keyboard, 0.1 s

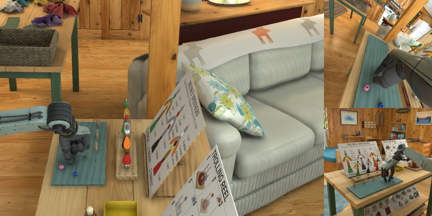R -258 955 1476, -2 100 2, 27 -1 96, 0, tips 19 43 149, 21 72 151, 8 52 89, -14 49 79. Camera 1865, 2 45 89, 100 -5 0

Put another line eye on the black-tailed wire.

> index 0 -1 0
